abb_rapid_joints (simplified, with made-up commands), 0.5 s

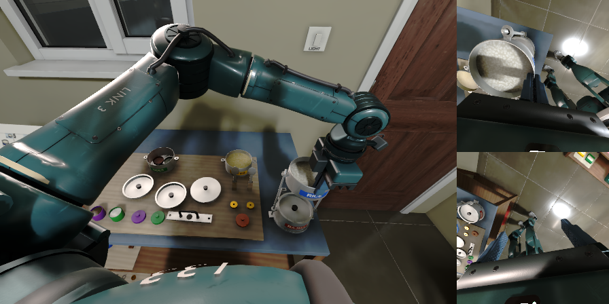R joints 140 92 -110 127 -71 114 -112, 281 -381 380, 0 1 -100, -48 -88 -1, 110. L joints 104 0 -108 82 106 -75 8, 437 -68 243, 0 0 -100, -93 -36 0, 4. Torso joints 480. Base. Head 23 43. Camera 106 32 614, 67 29 -68, 39 -92 0
T_ROB_R: MoveAbsJ [140.2,92.0,-110.0,127.3,-71.5,114.4,-111.6], v10, fine, tool0;
T_ROB_R: g_MoveTo 110.0;
T_ROB_L: MoveAbsJ [103.6,0.2,-107.6,81.6,106.3,-75.3,8.3], v10, fine, tool0;
T_ROB_L: g_MoveTo 3.5;
Set_torso [480.4];
Set_base [0.0,0.0,0.0];
Set_head [23.0,42.9];

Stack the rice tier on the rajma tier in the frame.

T_ROB_R: MoveAbsJ [140.3,92.0,-109.9,127.3,-71.3,114.5,-111.5], v10, fine, tool0;
T_ROB_L: MoveAbsJ [95.1,-2.5,-115.0,78.8,99.9,-66.6,9.4], v200, fine, tool0;
T_ROB_L: g_MoveTo 0.3;
Set_head [22.8,42.9];
